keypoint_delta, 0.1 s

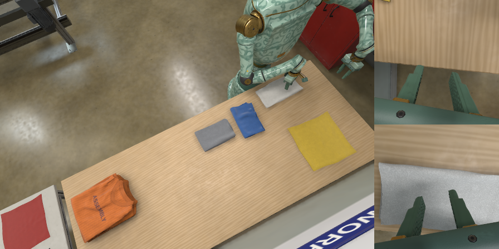R 560 1285 747, 8 99 -14, -68 -5 -73, 38. L 889 1254 795, -15 97 -21, -30 16 94, 41. Base. Camera 2189, -9 93 36, 100 9 0

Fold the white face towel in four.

R538503521488502498479499508 L518496483502500515494505512
